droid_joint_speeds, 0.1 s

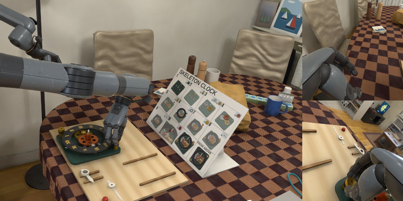R joints 74 47 -88 56 -86 107 -4, 545 -274 68, 1 -3 -100, -89 -45 1, 15, tips 16 31 123, 25 63 125, 6 63 124, -13 42 57. L joints 75 94 -82 131 -127 46 -65, 496 167 175, 18 -51 -84, -87 -48 10, 13, tips 16 -26 123, 25 -67 125, 6 -43 74, -13 -40 67. Torso joints 617. Base. Camera -12 -1092 736, 59 68 -44, 79 -61 11

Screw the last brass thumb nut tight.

[0.03, 0.03, -0.05, 0.12, -0.09, -0.02, -0.15, 0.99, -0.012, -0.064, 0.020, 0.004, 0.030, 0.010, 0.000, 0.033, 0.015, 0.000, 0.000, 0.000, 0.00, 0.00, 0.00, 0.00, 0.00, 0.00, 0.00, 0.86, 0.000, 0.000, 0.000, 0.000, 0.000, 0.000, 0.000, 0.000, 0.000, 0.000, 0.000, 0.000, 0.000, 0.000, 0.000, 0.00]
